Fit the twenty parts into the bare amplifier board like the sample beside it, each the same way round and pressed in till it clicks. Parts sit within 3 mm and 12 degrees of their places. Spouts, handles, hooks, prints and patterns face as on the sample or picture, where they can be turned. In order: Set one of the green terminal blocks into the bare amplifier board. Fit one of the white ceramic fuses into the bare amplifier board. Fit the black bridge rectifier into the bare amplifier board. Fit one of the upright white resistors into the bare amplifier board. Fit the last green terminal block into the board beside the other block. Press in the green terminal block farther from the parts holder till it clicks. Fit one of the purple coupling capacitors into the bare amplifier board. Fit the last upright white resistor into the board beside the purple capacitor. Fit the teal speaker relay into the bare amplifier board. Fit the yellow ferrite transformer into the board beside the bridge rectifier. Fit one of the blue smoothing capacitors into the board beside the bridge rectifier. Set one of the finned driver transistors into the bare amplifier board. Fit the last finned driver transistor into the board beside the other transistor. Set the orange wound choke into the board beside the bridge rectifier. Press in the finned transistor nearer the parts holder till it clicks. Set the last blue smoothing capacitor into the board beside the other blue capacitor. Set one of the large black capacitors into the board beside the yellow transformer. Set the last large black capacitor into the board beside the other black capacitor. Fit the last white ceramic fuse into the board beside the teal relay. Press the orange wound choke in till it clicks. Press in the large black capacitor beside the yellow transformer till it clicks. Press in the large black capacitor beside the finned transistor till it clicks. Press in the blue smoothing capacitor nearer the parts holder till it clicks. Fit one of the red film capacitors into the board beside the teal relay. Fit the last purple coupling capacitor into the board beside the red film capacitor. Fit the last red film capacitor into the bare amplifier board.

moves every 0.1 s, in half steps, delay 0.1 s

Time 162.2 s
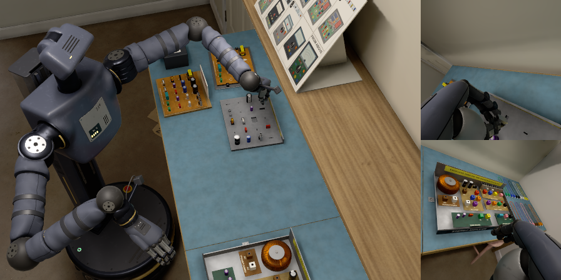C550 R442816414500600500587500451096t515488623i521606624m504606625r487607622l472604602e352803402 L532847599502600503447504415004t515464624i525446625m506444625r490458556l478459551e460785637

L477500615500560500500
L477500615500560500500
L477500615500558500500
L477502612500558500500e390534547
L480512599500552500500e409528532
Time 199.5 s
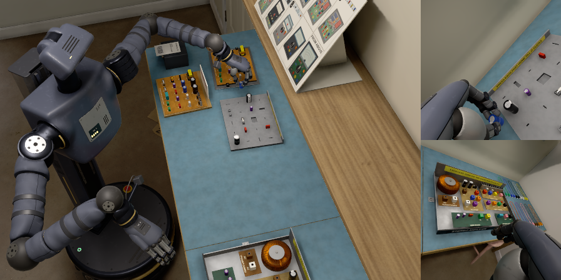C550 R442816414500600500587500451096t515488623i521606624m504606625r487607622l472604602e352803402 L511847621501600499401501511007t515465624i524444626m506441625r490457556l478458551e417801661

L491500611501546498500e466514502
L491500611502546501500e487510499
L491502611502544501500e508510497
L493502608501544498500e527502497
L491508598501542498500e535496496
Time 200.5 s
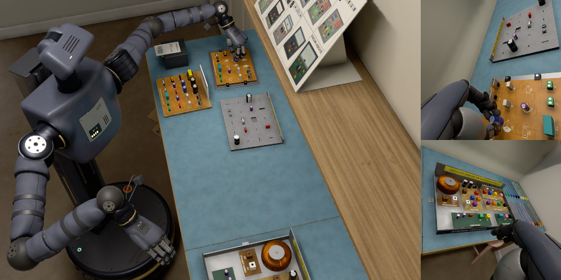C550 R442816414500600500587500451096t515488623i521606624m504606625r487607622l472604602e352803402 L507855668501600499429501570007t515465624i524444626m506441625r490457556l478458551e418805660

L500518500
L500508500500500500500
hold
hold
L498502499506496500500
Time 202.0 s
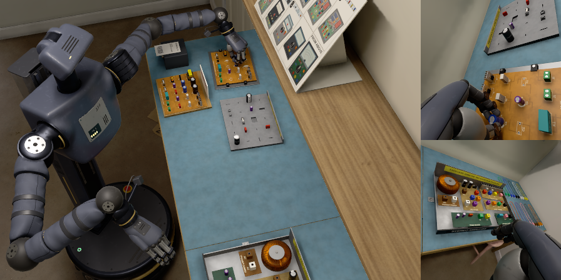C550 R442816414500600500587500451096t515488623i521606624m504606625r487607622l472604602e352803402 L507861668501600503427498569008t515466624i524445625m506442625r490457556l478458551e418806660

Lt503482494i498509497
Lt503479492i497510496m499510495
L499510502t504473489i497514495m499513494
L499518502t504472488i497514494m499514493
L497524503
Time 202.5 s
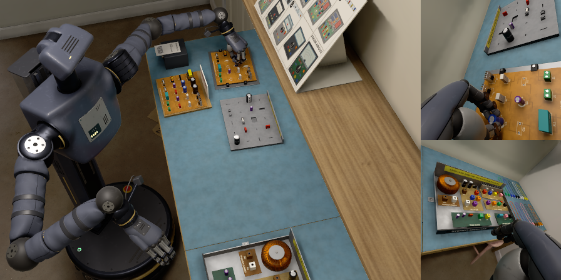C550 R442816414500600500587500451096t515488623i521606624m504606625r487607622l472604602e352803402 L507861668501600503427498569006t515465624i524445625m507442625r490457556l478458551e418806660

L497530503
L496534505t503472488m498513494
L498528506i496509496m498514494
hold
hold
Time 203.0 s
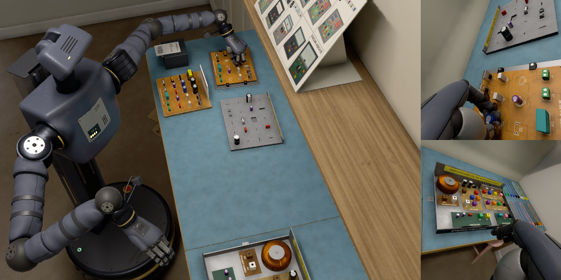C550 R441816414500600500587500451096t515488623i521606624m504606625r487607622l472604602e352803402 L507863668502600503427499569004t515464624i524449624m505441625r490457556l478458551e418807660

Li497510496
hold
hold
L500518506
L500512503
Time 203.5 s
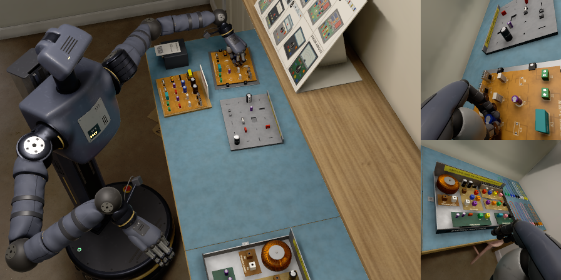C550 R441816414500600500587500451096t515488623i521606624m504606625r487607622l472604602e352803402 L506863668501600503427499569004t515464624i523448624m505441625r490457556l478458551e418807660

L500508503
L500504503t502480492i499508496m500511495
Lt501493498i500503499m500504499
Lt500501500i500499500m500499500
Lt500502500i500498500m500498500
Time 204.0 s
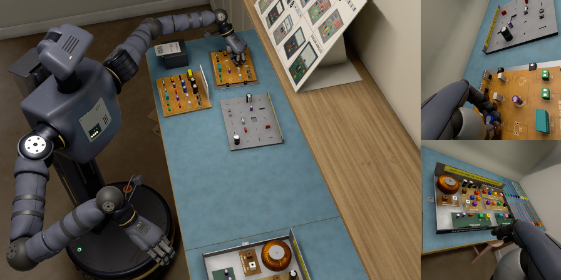C550 R442816414500600500587500451096t515488623i521606624m504606625r487607622l472604602e352803402 L506863668501600503427498569006t515465624i524448625m505440625r490457556l478458551e417806660

Lt500503500i500497500m500497500
L502504501t500504500i500495500m500497500
Lt500507500i501488501m501493500r500500503l500502504
Lt500504500i500486500m501496500r500501504l500501503
Li500491500m501499500r500502507l501502506
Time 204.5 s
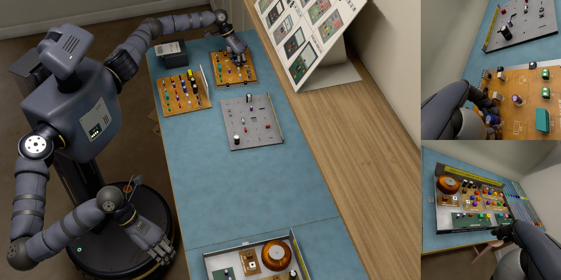C550 R442816414500600500587500451096t515488623i521606624m504606625r487607622l472604602e352803402 L507864668500600503427498569020t515471624i524439625m505434625r490457557l478459553e418807660

Li500498500m501501500r500501504
Lr500499504l500500503
Li500501501r500500502l500500502
L500496500r500500502l500500502
L502480501497500500500
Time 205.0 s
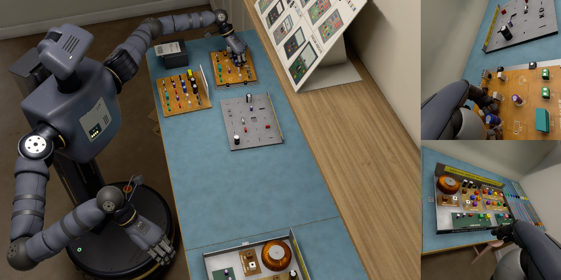C550 R442816414500600500587500451096t515488623i521606624m504606625r487607622l472604602e352803402 L507863668500600503427498569023t515472624i524434625m506434625r490459564l478460558e418806660

L504466501493500502500r500501501
L504470501r500501501
L502482501r500501501l501501501
L499490502
Lr500500501
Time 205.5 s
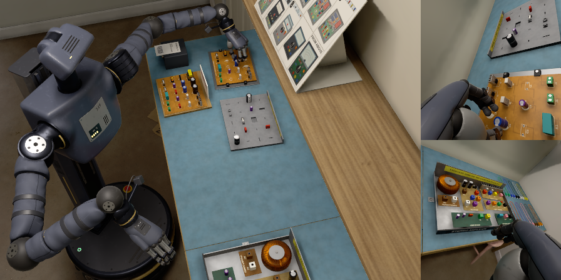C550 R442816414500600500587500451096t515488623i521606624m504606625r487607622l472604602e352803402 L507857668500600500427500569023t515472624i524434626m506434625r490460565l479461560e419805660

L500500500
hold
Lt500497501i500505500m500504500
L499500502t500490500i500506500m500505500
Lt500495500i500506500m500505500
L497508500t500495500i500506500m500505500
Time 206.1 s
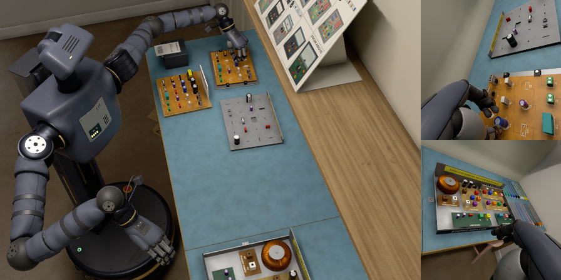C550 R442816414500600500587500451096t515488623i521606624m504606625r487607622l472604602e352803402 L507857668500600500427500569014t515467625i524439626m506438625r490460566l479461560e419805660

L497514500i500502500m500503500
L500514500t501492497i499505498m500504498r500500499l500499499
L500510503t500498500i500501500m500503500r499500500
Lt500495498i500504499m500503499r500500499
L500508503t500494498i500504499m500504499r500500498l500500499
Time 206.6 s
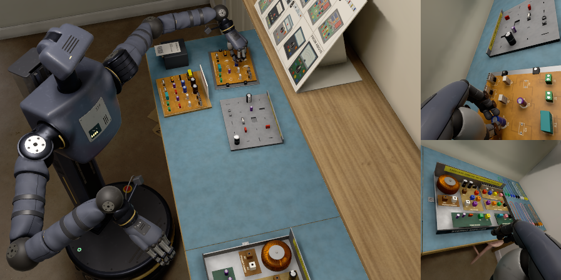C550 R442816414500600500587500451096t515488623i521606624m504606625r487607622l472604602e352803402 L507859669500600500427500569007t515464624i524443626m507442625r490460566l479460559e419805660

L500514503t501493498l500500498
L497520503r500500497
L497526503r500499498l500500498
L499534504
L499536504i499503499
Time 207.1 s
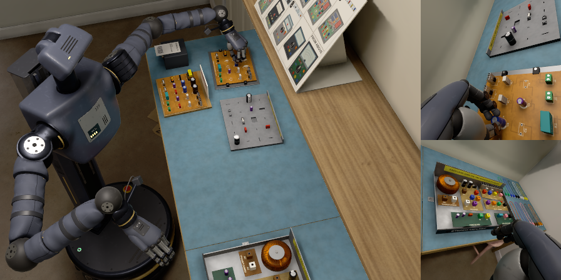C550 R441816414500600500587500451096t515488623i521606624m504606625r487607622l472604602e352803402 L507860668501600500427500569007t515465624i524444625m507442625r490459562l478460557e419805660

L502520504
L499486502t500490497i498505498r500500499l501500499
L497466500t499489497i498506498m499505498r500500498
L499458502t500488496i498507498m499506497r500499497l500499498
L502462501t501487496m499507497r500500497l500499498
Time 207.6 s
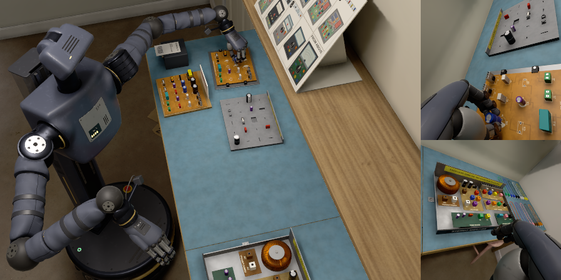C550 R442816414500600500587500451096t515488623i521606624m504606625r487607622l472604602e352803402 L507859669500600500427500569008t515465624i524443625m506441626r490459561l479460555e419805660

L501472498r500500497l500499498
L501480498t501488496m500506497r499499497l500499498
L500488500l500499498
Ll500499498
Lt501489497i499506498r500499499
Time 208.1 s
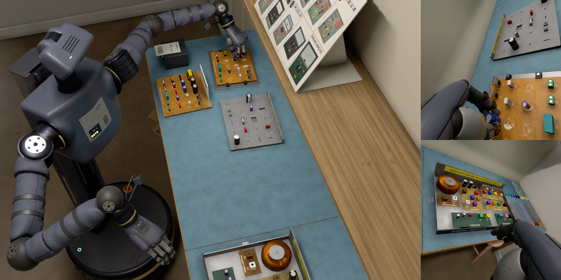C550 R442816414500600500587500451096t515488623i521606624m504606625r487607622l472604602e352803402 L507853669500600500427500569008t515465624i524444626m506441625r490458557l478459552e419803660

hold
L500502500t501487496i499507497
L498510499
L498518499t501486495m500507497
L498526499i498506498e500514497
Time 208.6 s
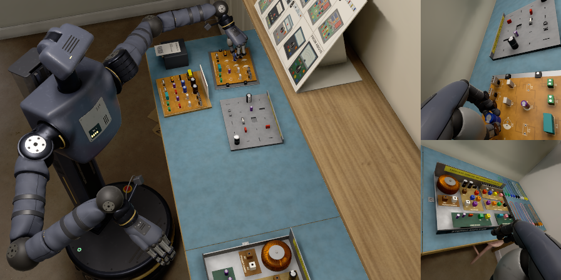C550 R442816414500600500587500451096t515488623i521606624m504606625r487607622l472604602e352803402 L507854669500600500427499569007t515465624i524444625m506441625r490457556l478458551e419804660

L498528499
L500526497
L500520497
L498510499i498507497
Lt501486495i498508497
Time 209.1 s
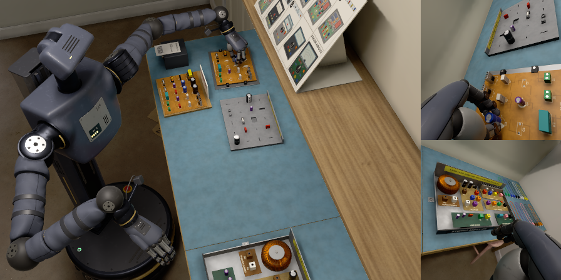C550 R442816414500600500587500451096t515488623i521606624m504606625r487607622l472604602e352803402 L507861668499600500427499569007t515465624i524444625m506441625r490457556l478458551e419806660

Lt501485495
hold
hold
L500500500498500499500
L500504500
L500506500
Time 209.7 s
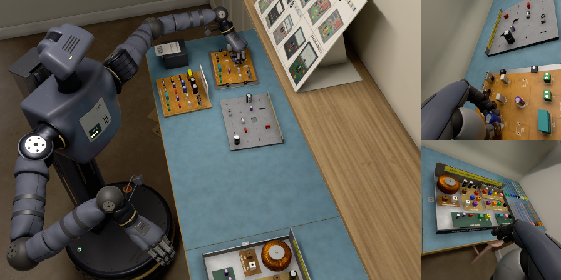C550 R442816414500600500587500451096t515488623i521606624m504606625r487607622l472604602e352803402 L507861668500600500427500569007t515465624i524444625m506441625r490457556l478458551e419806660

L500506500
L500506500
L500508500
L500508500
L500508500
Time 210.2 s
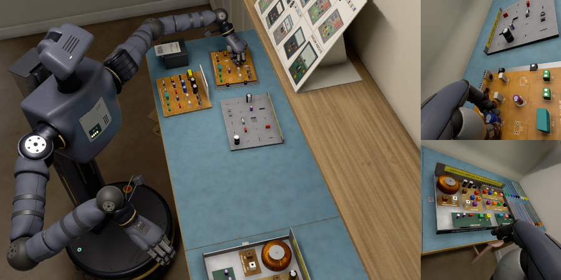C550 R442816414500600500587500451096t515488623i521606624m504606625r487607622l472604602e352803402 L507863668500600499427500569007t515465624i524444625m506441625r490457556l478458551e419807660

hold
Lt501484495m500508497
Li498508497
Lt501481494i498509497m500509496
Lt501486496i498507498m500507497
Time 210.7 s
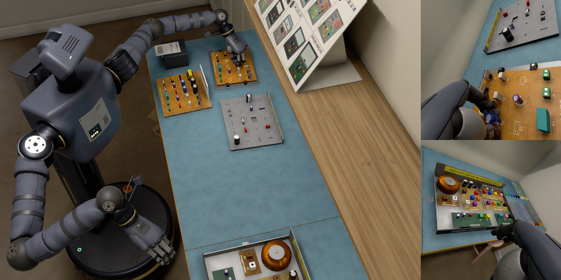C550 R442816414500600500587500451096t515488623i521606624m504606625r487607622l472604602e352803402 L507864668500600500427501569007t515465624i524444625m506441625r490457556l478458551e419807660

Lt500495499i499502499m500503499
L500500500t500501500i500499500m500499500
Lt500502500i500498500m500498500
L500498500t500503500i500497500m500497500
L498488499t500504500i500496500m500496500
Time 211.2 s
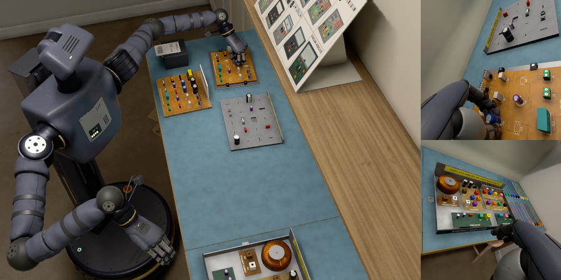C550 R442816414500600500587500451096t515488623i521606624m504606625r487607622l472604602e352803402 L507864668500600500427500569012t514468625i524442626m507439625r490457556l478458551e419807660

L498476499500502500500t501506500i500491500m500494500r500501502l501502502
L501460490500506500500t501504500i500493500m500496500r500502506l500501503
L505452476500512500500t500501500i500496500m500498500r500501505l501502506
L511462454500522500500t500505500i500494500m500494500r500501503l500500504
L517476432502532501500r500500502l500500502
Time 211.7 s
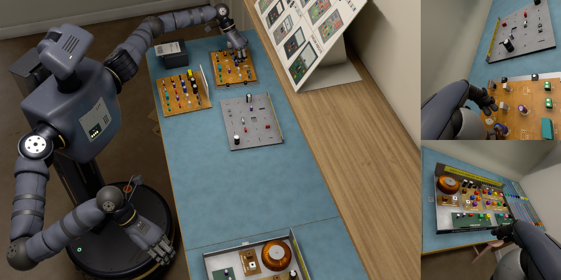C550 R442816414500600500587500451096t515488623i521606624m504606625r487607622l472604602e352803402 L507855664500600500432500574024t515473625i524434625m507434625r490459561l479460556e419805660

L521488412502542501500i500495500r500500502l500500502
L523498401502548501500r500500502
L523500395502550501500r500500502
L524498393500550500500r500500502l500500501
L523498395500550500500
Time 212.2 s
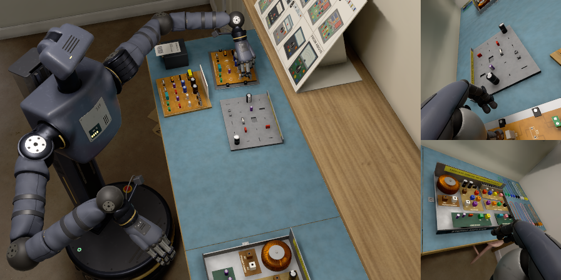C550 R442816414500600500587500451096t515488623i521606624m504606625r487607622l472604602e352803402 L513853639499600502469498595034t515477625i524428625m507428625r490459564l478460558e430798658

L523500398502550501500r500501501
L519504408500544500500r500501501l501501501
Re499500502 L516510424500536500500e556478464
L511512448500526500500
L505512467500518500500
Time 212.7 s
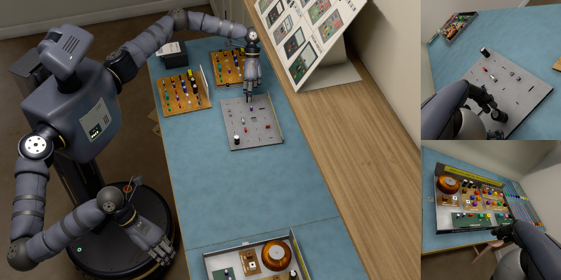C550 R442816414500600500587500451096t515488623i521606624m504606625r487607622l472604602e352803402 L519854614500600503509497600034t515478625i524428625m507428625r490460566l479461560e448787648

L503504484
hold
hold
hold
L499506502
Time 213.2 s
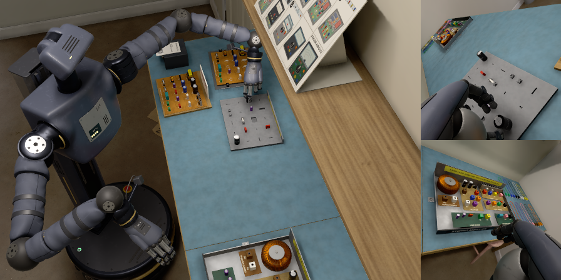C550 R442816414500600500587500451096t515488623i521606624m504606625r487607622l472604602e352803402 L519855611500600503515497599034t515478625i524428625m507428625r490460566l479461560e452787645

L499514504
L499518504
L500518500
L500514500
L500508500t500494500i500505500m500505500
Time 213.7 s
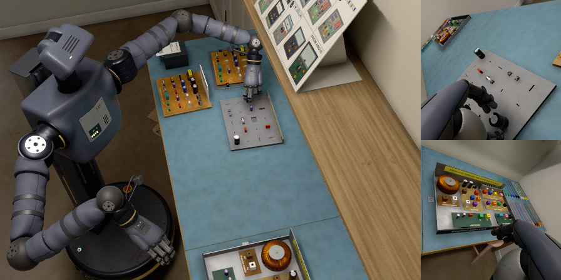C550 R442816414500600500587500451096t515488623i521606624m504606625r487607622l472604602e352803402 L519859612500600503515497599034t515478625i524428625m507428625r490460566l479461560e452787645

hold
Lt500494500i500505500m500505500
Lt500494500i500506500m500506500
Lt500495500i500505500m500505500
Lt500494500i500506500m500506500
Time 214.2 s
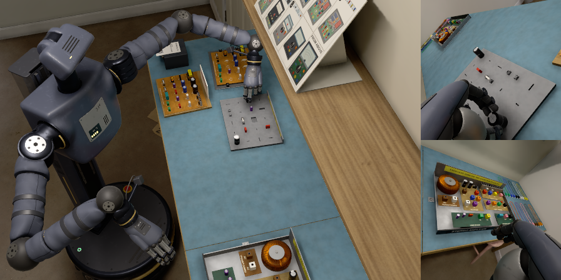C550 R442816414500600500587500451096t515488623i521606624m504606625r487607622l472604602e352803402 L519860612500600503515497599020t515470625i524435626m507435626r490460566l479461560e453788645

Lt500497499i500501499m500502499
Lt501490497i499504499m499504498r500500499l500500499
Lt502483494i498506497m499507496r500500497l500500497
Lt502479493i498509497m499509496l501500497
Lt501481493r500500497
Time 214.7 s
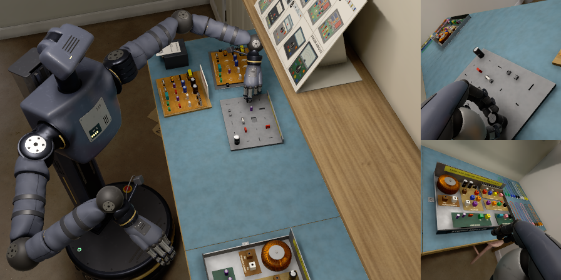C550 R442816414500600500587500451096t515488623i521606624m504606625r487607622l472604602e352803402 L519860612500600503515497599016t515468624i524437625m506436625r490460564l479461558e453788645

L500492500i499510497m500510496r500500497l501499497
L500484500t501482494
L499476502r500500497
L499470502500496500500r500500497l500500498
L499456507500488500500
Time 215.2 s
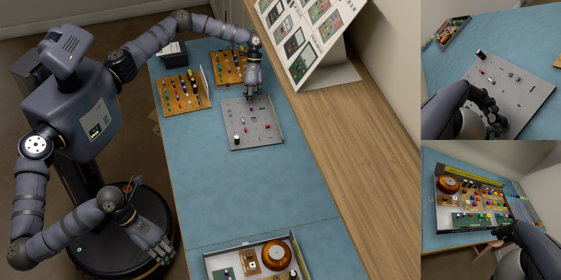C550 R442816414500600500587500451096t515488623i521606624m504606625r487607622l472604602e352803402 L519856612500600503514497599015t515468624i524437625m506437625r490460560l479460554e452787645

L498446517500476500500
L498456530500462500500r500499498l500499498
L498474538500450500500
L499488541499442502500
L499496544500438500500r499499499l500499499
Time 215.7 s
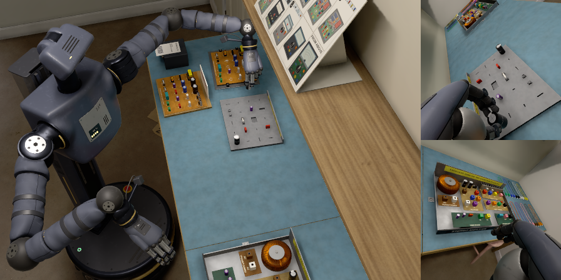C550 R442816414500600500587500451096t515488623i521606624m504606625r487607622l472604602e352803402 L519845619499600503480497598015t515468624i524437625m506437625r490459557l479459551e442789652

L499500544500438500500e444526525
L499500544500438500500e448528521
L497500546500436500500r500498499e449518519
L497500546500436500500e451512516
L497500546500438500500e457510513
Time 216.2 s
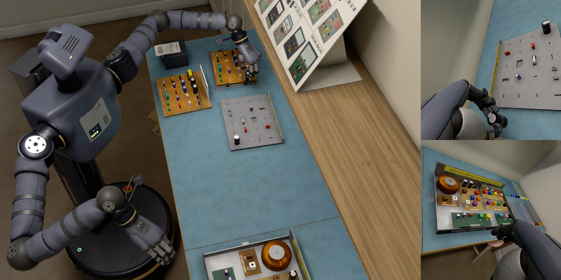C550 R442816414500600500587500451096t515488623i521606624m504606625r487607622l472604602e352803402 L518845632497600502428497569015t515468624i524438625m506437625r490458556l478458551e427795659

L499498544500438500500e465506509
L497500543502436501500
L499500544500436500500
L497502546500438500500
L499498544500438500500
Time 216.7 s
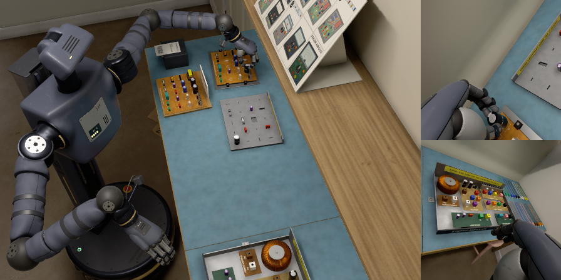C550 R442816414500600500587500451096t515488623i521606624m504606625r487607622l472604602e352803402 L518845644497600500401497516015t515468624i524438625m506437625r490457556l478458551e418796662

L499500544500436500500e493498502
L497500546500436500500e500502500
L497500546502436501500e507502498
L499500544502436501500
L499500544500438500500
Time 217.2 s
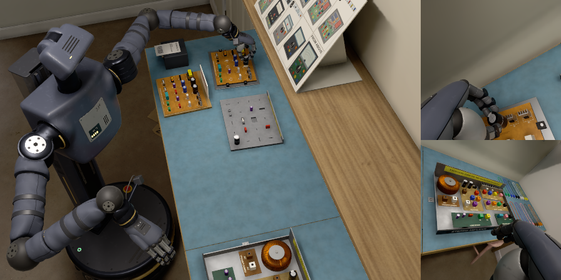C550 R442816414500600500587500451096t515488623i521606624m504606625r487607622l472604602e352803402 L517845657497600498410497456015t515468624i524438625m506437625r490457556l478458551e416796662

L499500544500438500500
L499498544500436500500
L499500544502436501500
L497500543502440501500
L497502540500444500500
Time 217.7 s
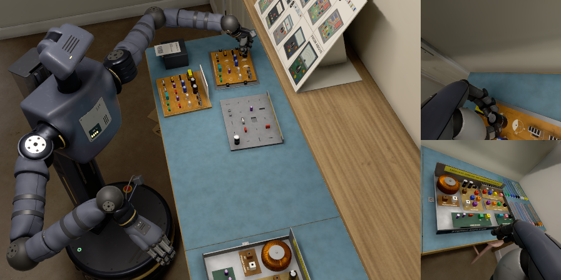C550 R442816414500600500587500451096t515488623i521606624m504606625r487607622l472604602e352803402 L517845669498600497451496413015t515468624i524438625m506437625r490457556l478458551e424793660

L498510533500454500500
L499522526502466501500
L499536513502480501500
L499544504500492500500
L499536502
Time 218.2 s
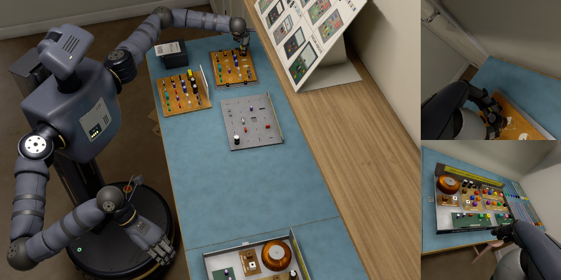C550 R442816414500600500587500451096t515488623i521606624m504606625r487607622l472604602e352803402 L517851676499600497482497402015t515468624i524438625m506437625r490457556l478458551e432791658

L500522500
L500510500
hold
hold
L500502500500498500500
L503504500501496498500
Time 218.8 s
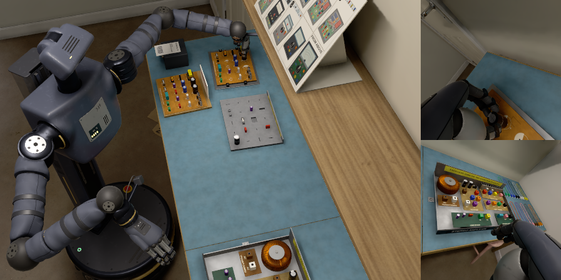C550 R442816414500600500587500451096t515488623i521606624m504606625r487607622l472604602e352803402 L517856676499600497482497402015t515468624i524438625m506437625r490457556l478458551e433791657

L503506500
L500506500
L500508500
L500508500
L500508500
